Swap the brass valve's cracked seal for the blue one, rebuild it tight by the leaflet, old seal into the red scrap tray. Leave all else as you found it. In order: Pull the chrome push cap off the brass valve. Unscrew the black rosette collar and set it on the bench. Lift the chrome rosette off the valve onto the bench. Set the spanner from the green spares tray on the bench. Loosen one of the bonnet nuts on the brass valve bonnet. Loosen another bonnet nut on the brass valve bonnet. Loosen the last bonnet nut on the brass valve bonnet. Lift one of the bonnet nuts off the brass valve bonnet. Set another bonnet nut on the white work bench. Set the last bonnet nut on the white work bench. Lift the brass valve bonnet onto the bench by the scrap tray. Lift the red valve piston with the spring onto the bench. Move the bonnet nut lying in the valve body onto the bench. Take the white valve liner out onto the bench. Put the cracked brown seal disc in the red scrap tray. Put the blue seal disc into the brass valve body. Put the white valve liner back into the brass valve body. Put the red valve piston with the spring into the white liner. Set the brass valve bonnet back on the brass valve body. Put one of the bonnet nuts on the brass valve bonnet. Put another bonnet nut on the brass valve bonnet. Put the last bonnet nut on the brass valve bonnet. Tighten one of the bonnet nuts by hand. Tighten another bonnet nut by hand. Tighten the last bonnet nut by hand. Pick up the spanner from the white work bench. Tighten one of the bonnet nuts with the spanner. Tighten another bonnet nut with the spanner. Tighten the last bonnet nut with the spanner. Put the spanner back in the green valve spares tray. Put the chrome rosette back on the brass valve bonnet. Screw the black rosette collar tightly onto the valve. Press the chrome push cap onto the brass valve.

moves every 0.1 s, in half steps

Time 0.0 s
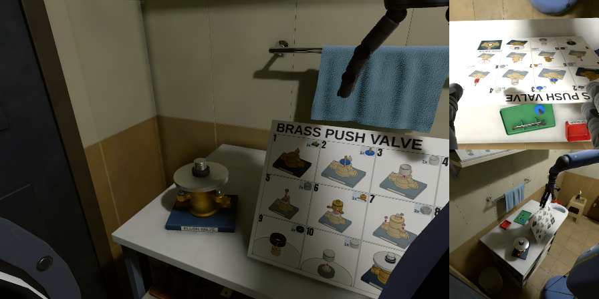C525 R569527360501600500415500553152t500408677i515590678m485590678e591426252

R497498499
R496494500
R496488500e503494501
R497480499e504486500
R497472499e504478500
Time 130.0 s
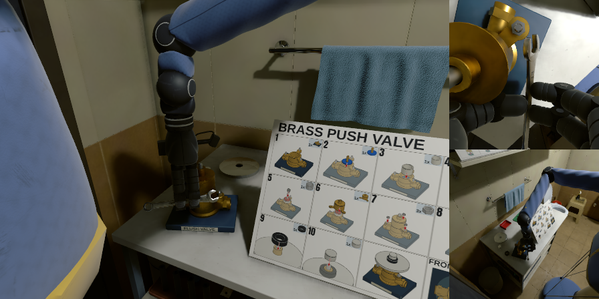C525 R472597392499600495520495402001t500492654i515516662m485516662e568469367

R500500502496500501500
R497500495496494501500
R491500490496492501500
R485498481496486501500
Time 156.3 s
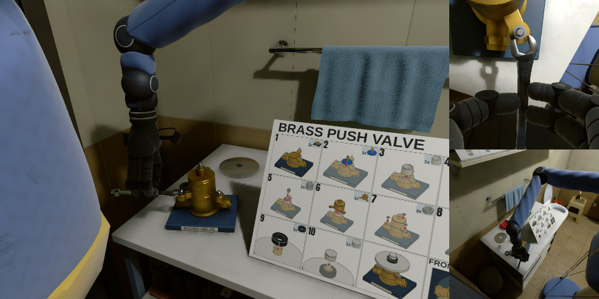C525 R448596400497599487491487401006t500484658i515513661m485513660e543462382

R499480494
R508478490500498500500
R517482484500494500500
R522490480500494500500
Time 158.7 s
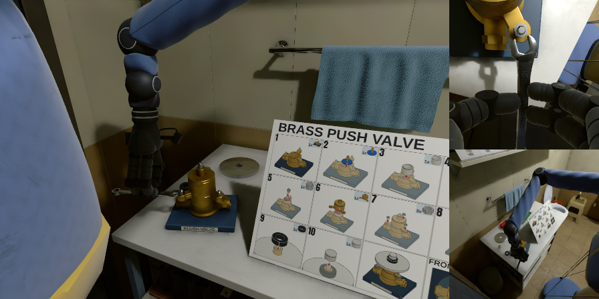C525 R448597401495598482487482403006t500484658i515513661m485513660e542464382

R501498496
hold
R502498500
hold
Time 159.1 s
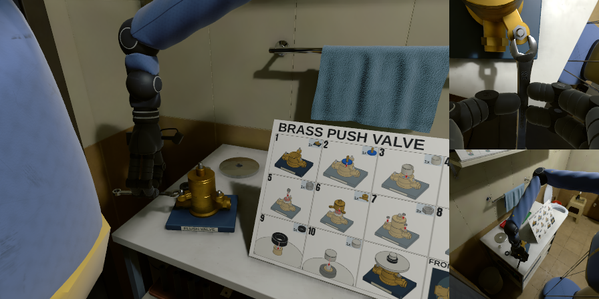C525 R448597401495598482487482402006t500484658i515512661m485513660e543464382

R502498500
R502498500
R502498500
hold
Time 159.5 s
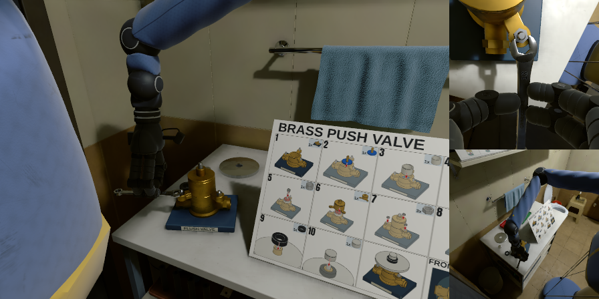C525 R449597401495598482487482402006t500484658i515512661m485513660e543463381

hold
hold
R502498500t500507496i500493496m500494497
R506498499t500510495i500491495m500492496
R506498499
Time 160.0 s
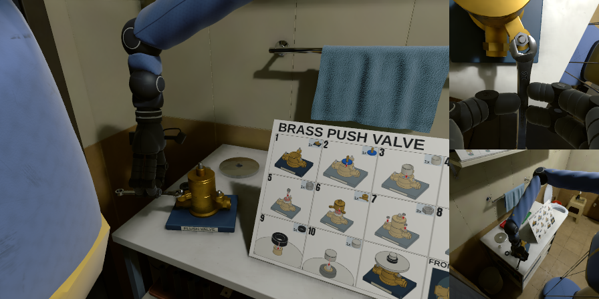C525 R450597401495598482487482402006t500484659i515512661m485513661e544463381

R506496501t500510494
R506496501m500491495
R504498499
R500498492500488500500
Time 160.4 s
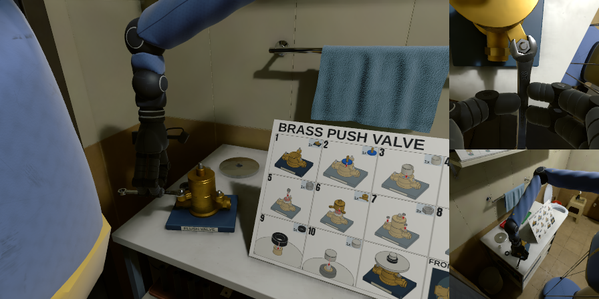C525 R452597401496598482489482402006t500484659i515512661m485513661e545463381

R498496484500474500500
R499496478500460500500
R502496473500450500500
R505496470500446500500
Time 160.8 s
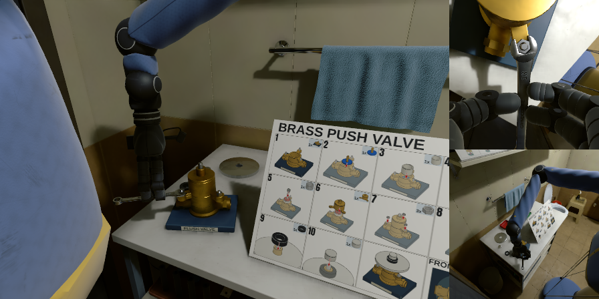C525 R452596396501598482521482404006t500484659i515512661m485513661e542459382

R509498471500444500500e472470513
R512498472500444498500
R514496474500446498500
R517498477500446500500
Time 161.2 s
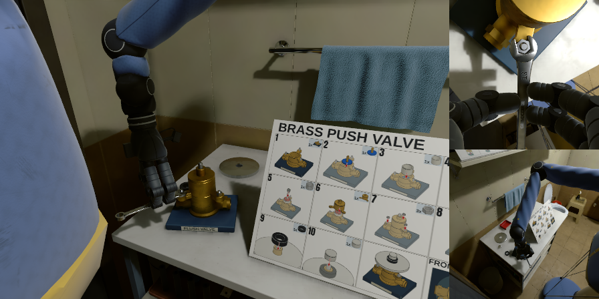C525 R455597390509598484559482421006t500484659i515512661m485513661e536453385

R518496479500446500500
R517496484500456500500
R512498491500470500500
hold
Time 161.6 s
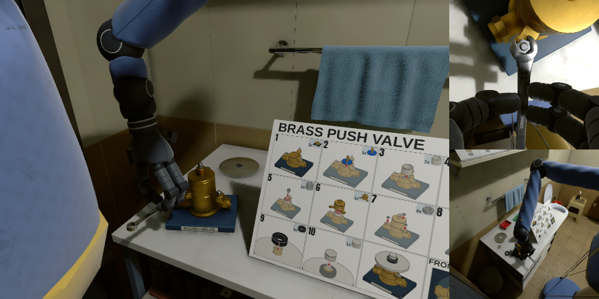C525 R459597387513598488579482441006t500484659i515512661m485513661e534449385

R498496500500502500500
hold
R498498499
R497498497
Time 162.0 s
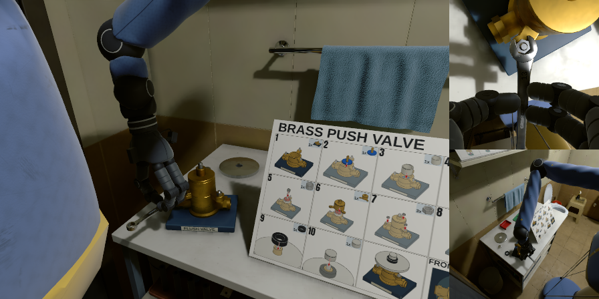C525 R459597387513598487578482440006t500484659i515512661m485513661e535449385

R496498493
R493496489
R493496489
R493496489
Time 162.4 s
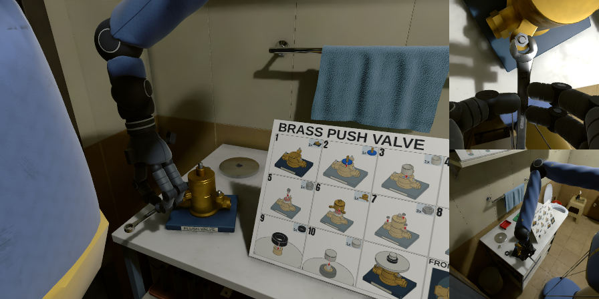C525 R458596386513598487578482440006t500484659i515512661m485513661e534449385

R493496489
R496498493
R497498497
hold
hold
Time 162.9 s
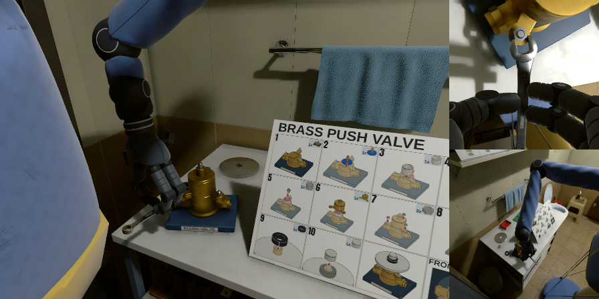C525 R458596385513598487578482440006t500484659i515512661m485513661e534449386

R497492495t500509495i500492495m500492496
R494484493500502498500t500508495i500493495m500493496
R492474500500512498500t500507496i500493496m500494497
R488468511500526500500t500506497i500494496
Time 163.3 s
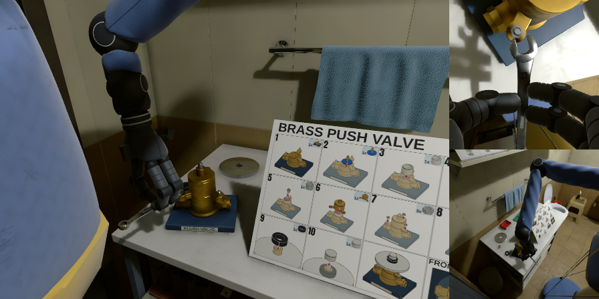C525 R457592384512598486574482435006t500484659i515512661m485513661e534448385

R485468524500542500500m500495497e517492494
R483472531500554500500t500505497
R482474537500558500500
R486476536500558500500i500495496
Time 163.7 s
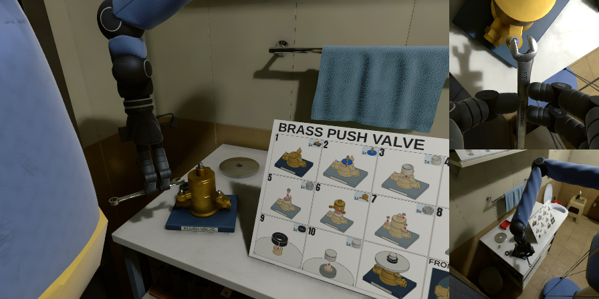C525 R453587392506598483542482411006t500484659i515512661m485513661e539447384

R489472540500560500500i500495497
R494472541500560500500
R496476542500560498500
R500476541500560498500m500496498e528510487
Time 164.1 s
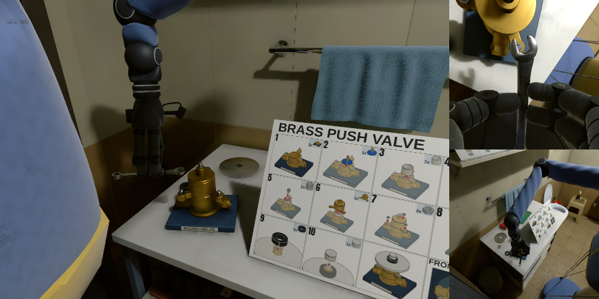C525 R453581401498598481498481402006t500484659i515513661m485513661e545450381

R503476545502560500500e534510486
R510480549502562500500e537514483
R517486553500564500500e538522480
R522494556500566500500e538528480
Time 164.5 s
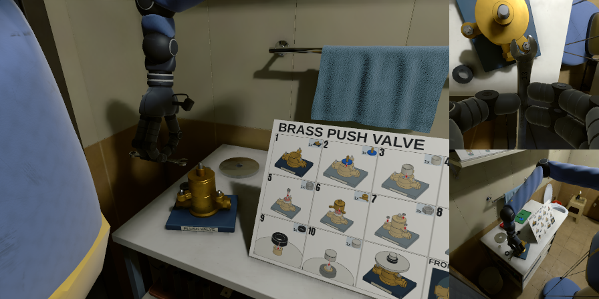C525 R456578412490598484452481414006t500484658i515513661m485513661e552453378

R526498557502568500500e541528475
R532500556502570500500e541530475
R535500551502568500500e541526473
R535510541500564500500e536534477
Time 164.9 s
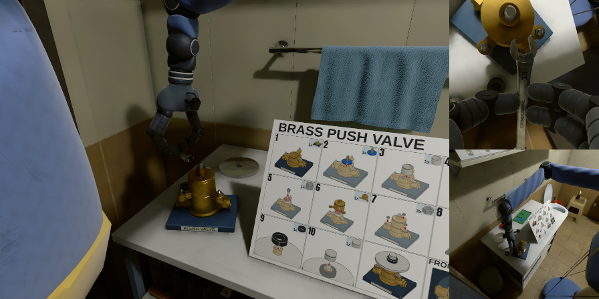C525 R463579424483598492416481449006t500484658i515513661m485513661e561459373

R536510537502562500500e535534475
R536516530502562500500e537538473
R538516528502564500500e535534473
R542520521501566498500e531538474
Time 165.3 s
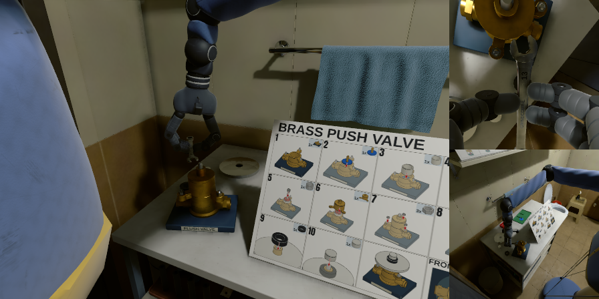C525 R472583432482598500402482495006t500484658i515513661m485513661e568466367

R537518516502560500500e529532474
R528514512502548500500
R514508505502526500500
hold
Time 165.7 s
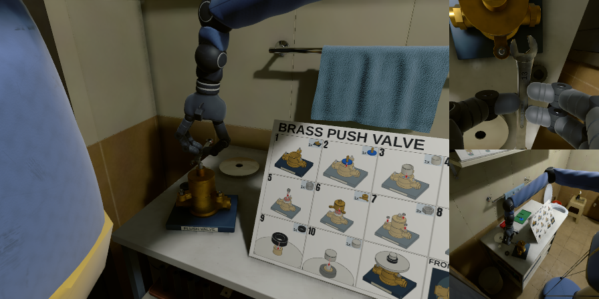C525 R478586434483598506404482523006t500484658i515513661m485513661e573471363

hold
hold
R512500505500508498500
R526506514499514494500
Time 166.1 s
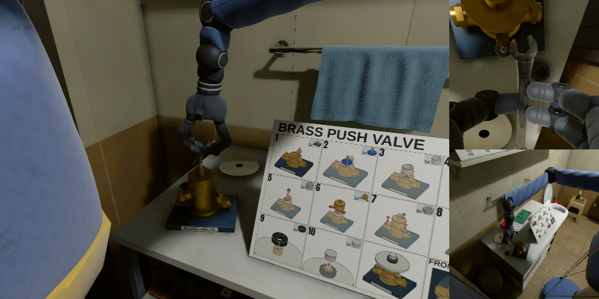C525 R480586435484599507405483527006t500484658i515513661m485513661e573471363

R536512520498520492500
R538514522500522492500
R526516514501514494500
R507516502
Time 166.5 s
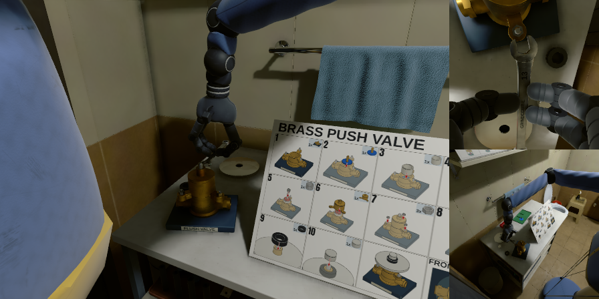C525 R487590439489599507408487538006t500484658i515513661m485513661e573472363

R497518497
R497518497
R498516499
R498514499
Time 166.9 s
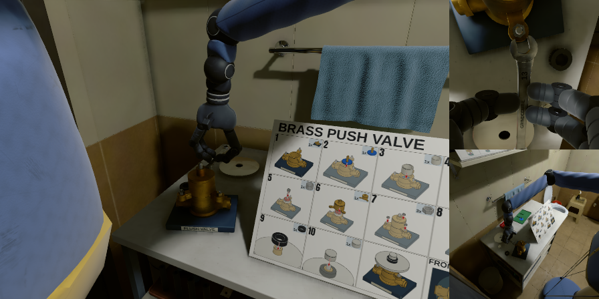C525 R487594439489599507408487538006t500484658i515513661m485513661e572475363

R500512498500502500500
R500508498
R498504499
R498502499
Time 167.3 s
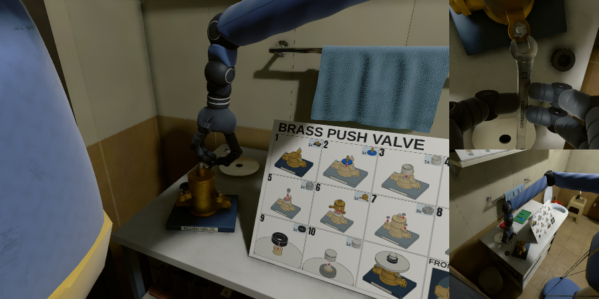C525 R487596439489599507409487539006t500484658i515513661m485513661e572476363

R498500499
hold
hold
R497498497
hold
